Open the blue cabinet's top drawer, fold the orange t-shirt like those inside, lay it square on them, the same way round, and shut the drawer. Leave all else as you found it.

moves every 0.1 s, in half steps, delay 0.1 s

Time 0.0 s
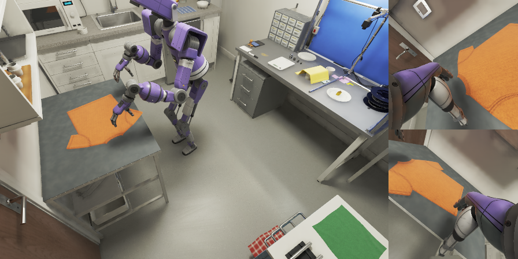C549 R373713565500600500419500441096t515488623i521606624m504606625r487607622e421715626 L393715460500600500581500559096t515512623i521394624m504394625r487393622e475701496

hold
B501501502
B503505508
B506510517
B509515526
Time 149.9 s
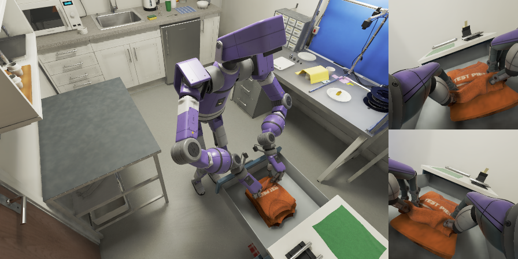C549 R579744355537593495552474419000t528537624i521553626m504545624r488547622e490662360 L603744371492593463443526578001t509464624i522450626m510446626r488453621e632697473

R503486492496504495500 L506486493494498496500e503494497
R507468484490506491500 L509470485489496494500e505494496
R514452475485506491500 L516452476485496491500
R519442467485508489500 L521442466483496490500
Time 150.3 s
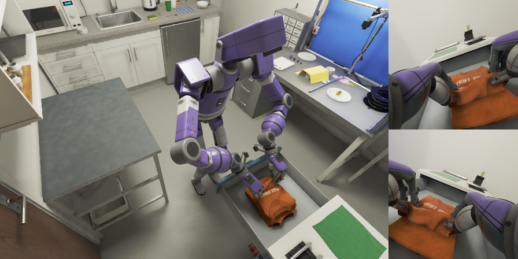C549 R580740352541591489549468419000t528537624i521553626m504545624r488547622e490661360 L605740369495591458442531575001t509464624i522450626m510446626r488453621e632696472

R525434455484510487500e506480493 L528436456483498490500
R527430450482510488500e512476493 L531430449483498490500
R532426446482508488500e514476492 L536426445482496488500
R534428445485508489500e515480494 L535428443480496489500
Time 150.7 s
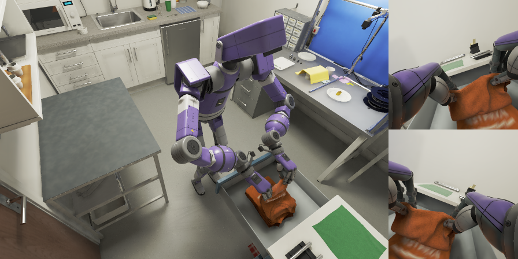C549 R586725342547585475541454421000t528537624i521553626m504545624r488547622e491658359 L611725358504585447443545569001t509464624i522450626m510446626r488453621e633694468

R534432445485510489500e519482494 L536432445483498490500
R534432445485510489500e522482495 L538430444484498492500
R533442448485508491500e523484497 L537440446486498493500
R530448451488506492500e523486497 L533448448486498493500
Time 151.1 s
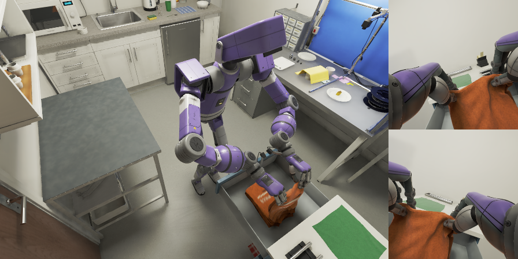C549 R594710330552577464532443424000t528537624i521554627m504545624r488547622e495653358 L619710346510577438445557561001t509464624i522450626m510446627r488453621e634691460

R527458455491506493500 L531456453489498494500
R525470460494504496500 L527468459492498497500
R523478465495502498500m501491494 L523476467495500498500
R518488469 L519488473e503484480
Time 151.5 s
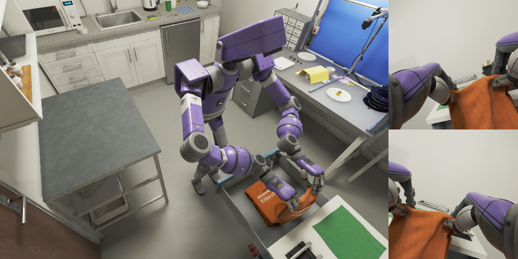C549 R600702321554573457527437427000t528538624i521554627m504545624r488547622e499651357 L625702336514573433447563557001t509464624i522450626m510446627r488453621e634688453

R513496478 L515494479
R507498484 L509500485
R501502493
hold
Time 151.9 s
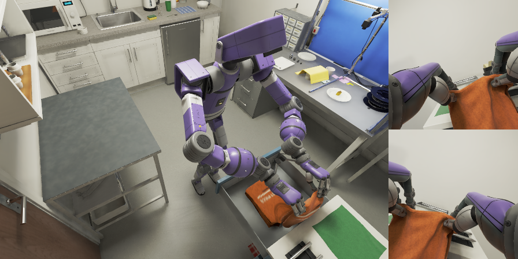C549 R603701317554572457527437428000t528538624i521554627m504546624r488547622e502651357 L628701332514572432447563557001t509464624i522450626m510446627r488453621e634685450

hold
hold
hold
hold
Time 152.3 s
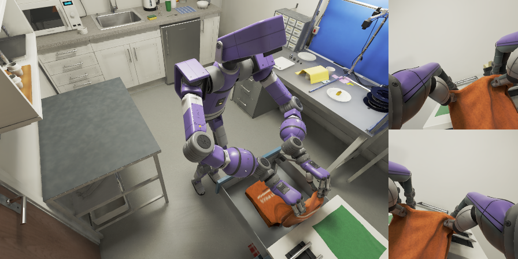C549 R603701317554572457527436428000t528538624i521554627m504546624r488547622e502651357 L628701332514572432447563556001t509464624i522450626m510446627r488453621e633685450

hold
hold
hold
hold
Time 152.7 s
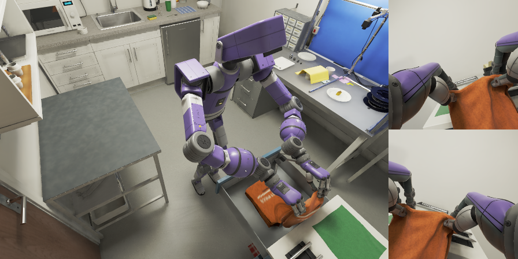C549 R603701317554572457527436428000t528538624i521554627m504546624r488547622e502651357 L628701332514572432447563556001t509464624i522450626m510446627r488453621e633685450

hold
hold
hold
hold
hold
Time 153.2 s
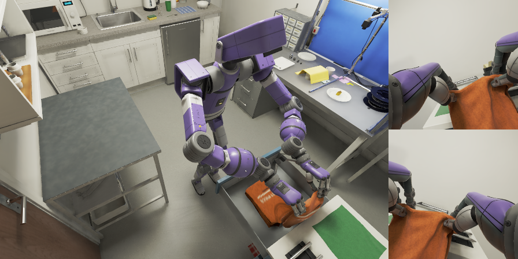C549 R603701317554572457527436428000t528538624i521554627m504546624r488547622e502651357 L628701332514572432447563556001t509464624i522450626m510446627r488453621e633685450

hold
R496516501e503504501 L499516503
R491532506e503514503 L494532507
R486540514503500501500e497518503 L489540515503500501500
R482542525505498502500 L484538526505500502500
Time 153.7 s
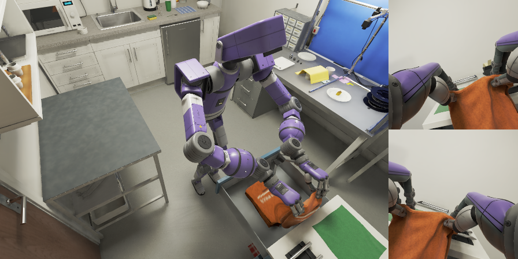C549 R602704317554572457527436428000t528538624i521554627m504546624r488547622e502652358 L627704332514572432447563557001t509464624i522450626m510446627r488453621e632687451

R476544536506498504500 L476540538506502504500
R470544544509496505500 L471544546508502503500
R466546550511494506500e475508502 L470546553510500504500
R465550553512494508500e477506501 L467546557514500507500
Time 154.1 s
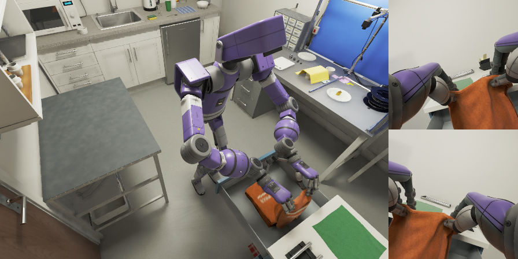C549 R598713324553575461530440426000t528538624i521554627m504546624r488547622e499656358 L622713340512575435446560560001t509464624i522450626m510446627r488453621e632691456

R465552553515492509500e475508502 L467548557515502509500
R465554553515492511500e475510503 L467552557515502509500
R466552550515492511500e478510505 L468550554514502507500
R466554550515492511500e480512504 L470552553514502507500
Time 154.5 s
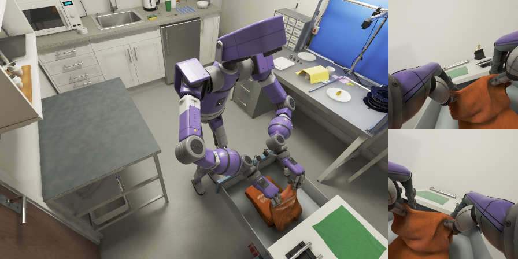C549 R591723336550582471538449423000t528538624i521554627m504545624r488547622e494658359 L615724352507582443443550565001t509464624i522450626m510446627r488453621e632694464

R470550544513492510500e484512504 L474548547514500507500
R476544536512492508500e488510503 L476540538512500508500
R480536530509494507500e491508504 L482532531509500505500
R483528522506496504500e494508502 L487526522506502504500
